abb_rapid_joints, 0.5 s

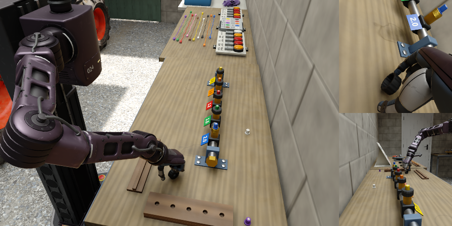R joints 86 65 -122 115 54 -24 19, 430 -196 867, 5 -5 -100, 65 76 0, 33, tips 13 8 104, 12 71 106, 6 37 62, -8 34 55, -18 32 50. Torso joints 702. Base. Camera 532 -716 1495, -16 78 -60, 98 21 0
MoveAbsJ [86.3,65.2,-122.1,115.1,54.0,-23.8,18.5], vmax, fine, tool0;
g_MoveTo 32.9;
Set_thumb [12.7,8.1,104.3];
Set_index [12.5,70.6,105.5];
Set_middle [5.5,36.5,62.0];
Set_ring [-8.2,33.9,55.4];
Set_little [-18.2,32.4,49.9];
Set_torso [702.4];
Set_base [0.0,0.0,0.0];

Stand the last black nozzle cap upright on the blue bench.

MoveAbsJ [79.6,63.2,-113.2,97.9,122.0,-30.2,-36.3], vmax, fine, tool0;
g_MoveTo 32.8;
Set_thumb [12.2,7.5,104.4];
Set_index [12.6,71.4,105.5];
Set_middle [5.5,36.6,62.1];
Set_ring [-8.2,33.7,54.8];
Set_little [-17.9,32.5,49.3];
Set_base [0.1,0.0,0.0];
